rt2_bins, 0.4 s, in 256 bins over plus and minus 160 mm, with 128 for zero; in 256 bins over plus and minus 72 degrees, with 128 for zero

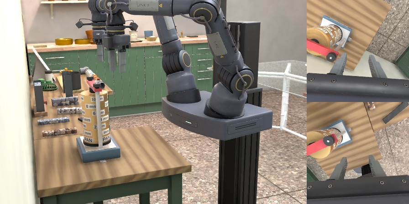R 428 -236 369, 0 0 -100, -51 -86 -1, 50. L 484 44 369, 1 0 -100, -17 98 0, 50. Base. Camera 1042 1254 589, -49 -84 -25, -86 51 -2

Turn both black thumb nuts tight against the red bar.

0 93 105 132 128 128 149 139 105 163 132 128 128 149 138 128 128 128
